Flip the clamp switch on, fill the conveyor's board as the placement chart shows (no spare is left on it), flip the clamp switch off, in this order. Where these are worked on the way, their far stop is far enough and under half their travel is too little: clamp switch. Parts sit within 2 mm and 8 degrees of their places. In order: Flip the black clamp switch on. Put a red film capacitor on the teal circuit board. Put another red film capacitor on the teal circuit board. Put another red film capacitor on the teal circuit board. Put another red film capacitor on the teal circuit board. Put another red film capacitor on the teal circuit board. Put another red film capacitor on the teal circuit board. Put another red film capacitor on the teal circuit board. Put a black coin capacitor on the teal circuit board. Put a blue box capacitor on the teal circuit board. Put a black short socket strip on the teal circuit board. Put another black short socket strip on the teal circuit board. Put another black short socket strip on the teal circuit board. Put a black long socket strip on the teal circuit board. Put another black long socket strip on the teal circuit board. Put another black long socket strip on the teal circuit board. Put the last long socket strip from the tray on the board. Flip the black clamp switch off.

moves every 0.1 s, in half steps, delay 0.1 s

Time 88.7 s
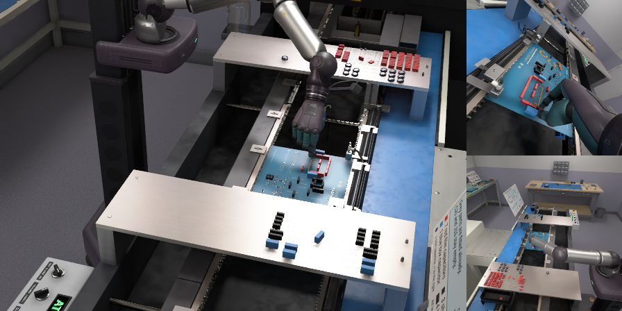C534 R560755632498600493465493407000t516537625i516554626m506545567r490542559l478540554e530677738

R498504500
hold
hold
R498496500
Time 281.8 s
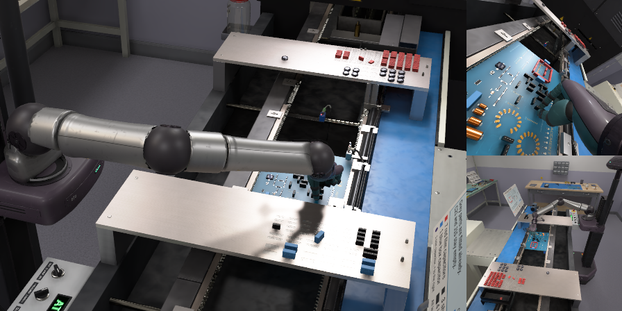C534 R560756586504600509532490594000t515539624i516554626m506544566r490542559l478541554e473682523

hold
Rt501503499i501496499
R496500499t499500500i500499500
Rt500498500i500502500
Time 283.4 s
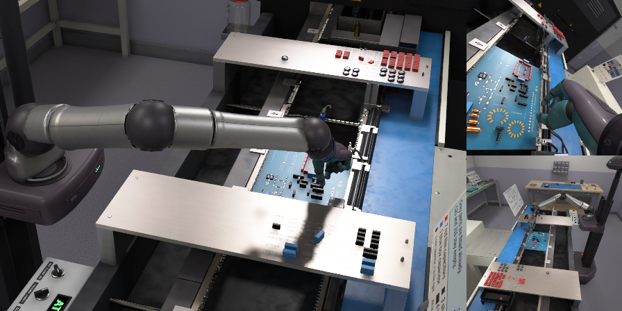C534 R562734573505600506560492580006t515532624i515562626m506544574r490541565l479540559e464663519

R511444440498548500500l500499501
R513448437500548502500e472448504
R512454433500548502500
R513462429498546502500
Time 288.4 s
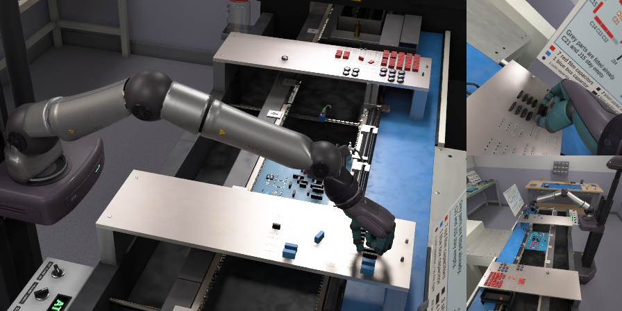C534 R577731507503600499596497472014t515525624i515565625m507544573r490540564l479539558e465654528

R496478501t501507499m500500497r500500497
R496460503
R491448522t500507499m500500497r500501498l500501498
R482450555
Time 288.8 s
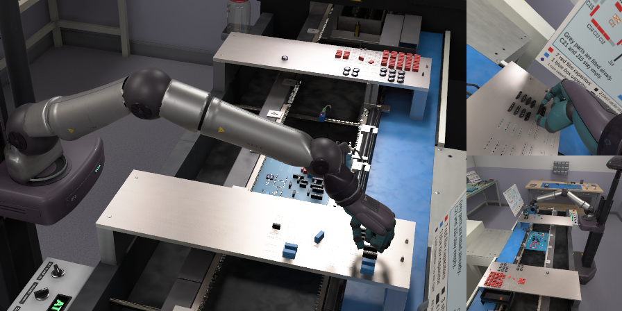C534 R577728507503600499596497472014t515525624i515566625m507544569r491540561l479539555e464653529

R471462589
R465478613r499501499l500501499
R460490622e475442563
R459496626
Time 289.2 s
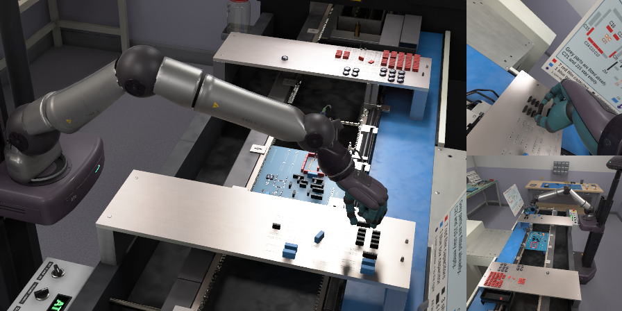C534 R574721520503600499596497472014t515526625i515566625m507544567r490541560l479540554e460643536

R459498626
R459500626
R460508623
R460518622
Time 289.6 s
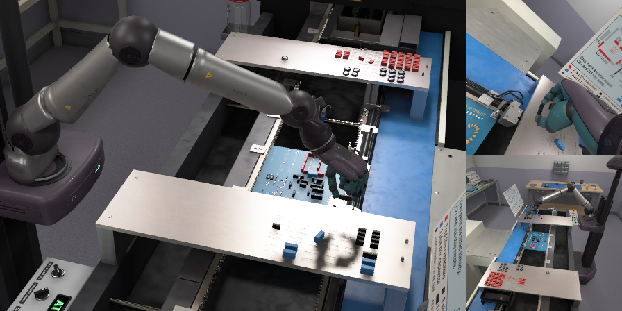C534 R567721542503600499596497472014t515526625i515566625m507544567r490542559l478541553e456634548

R463536617
R464556609
R467574598
R469588588
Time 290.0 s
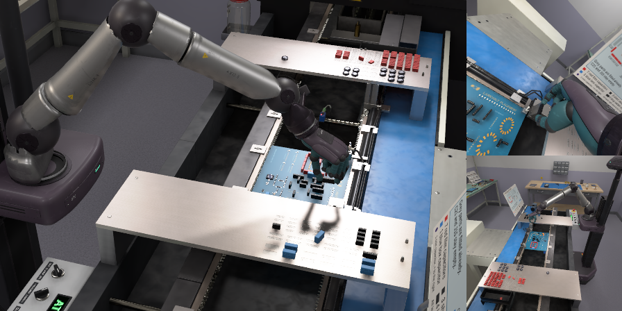C534 R560726563503600499596497472014t515526625i515566625m507544567r490542559l478541553e455631562

R475592575
R481592558
R485582537
R491566518
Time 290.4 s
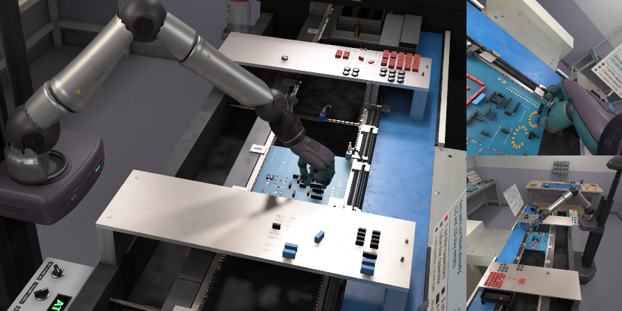C534 R556742577502600499596497472014t515526625i515566625m507544567r490542559l478541553e458636576

R495544507
R496522501
hold
R498500498
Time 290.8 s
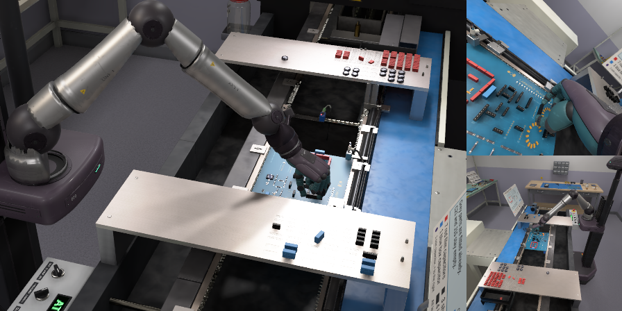C534 R555752579502600499596498472014t515526625i515566625m507544567r490542559l478541553e461641581

hold
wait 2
R498502498500498500500
R500508500
R498512500
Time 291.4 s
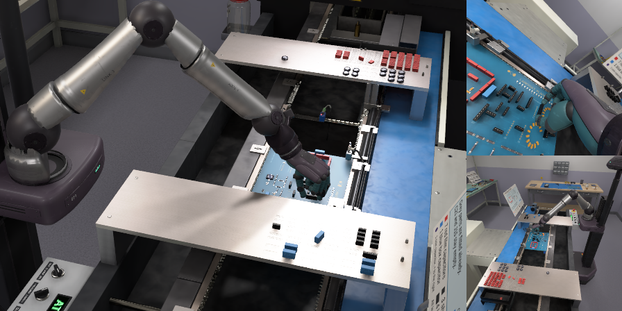C534 R555752579502600499596497472014t515526625i515566625m507544567r490542559l478541553e461642582

R498512500
R496510501
hold
R498504498
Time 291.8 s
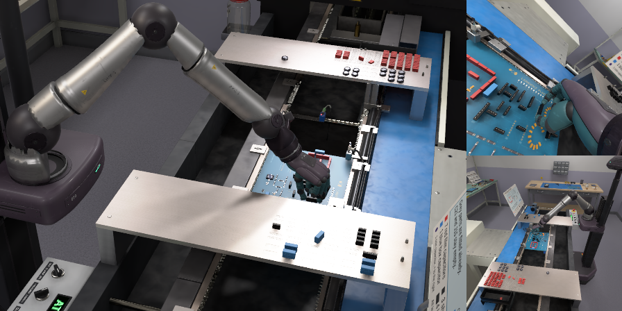C534 R555754579502600499596498473014t515526625i515566625m507544567r490542559l478541553e462643582

hold
R499502496
Rt502507498m500500499
hold
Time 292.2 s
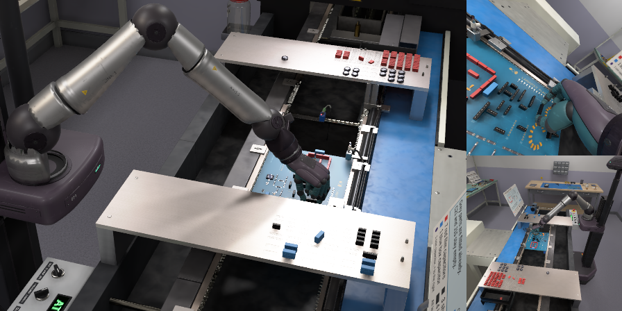C534 R556755579502600499596498473014t515526625i515566625m507544567r490542559l478541553e462643583

hold
R498498500
hold
R498500502
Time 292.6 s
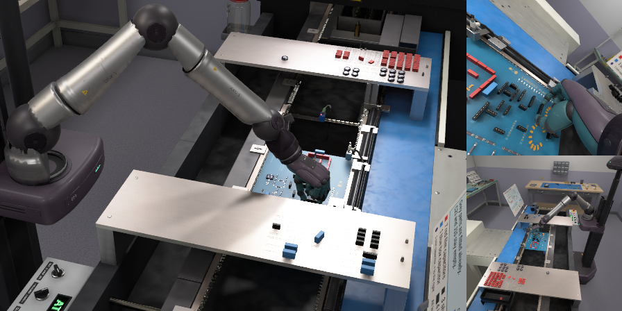C534 R556755579502600499596498473014t516526624i515566625m507544566r490542559l478541553e462644582

R496498501t500507499
R494498499
hold
R495498497
